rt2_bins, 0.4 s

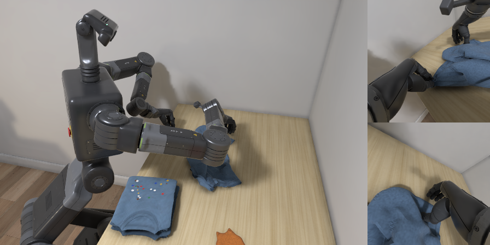R 576 -22 19, 4 2 -100, 92 38 4, 47, tips 15 16 124, 21 78 125, 4 77 125, -13 79 122, -28 80 110. L 364 105 38, 33 -18 -93, -89 -38 -24, 0, tips 15 -40 126, 21 -52 126, 6 -51 126, -12 -47 122, -27 -49 109. Base. Camera -55 -959 791, 35 77 -54, 91 -42 -1

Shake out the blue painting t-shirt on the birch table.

0 127 128 124 128 128 128 130 128 128 128 128 128 128 128 128 128 128 128 128 128 128 128 128 128 128 128 128 128 254 128 128 128 128 128 128 128 128 128 128 128 128 128 128 128 128 128 128
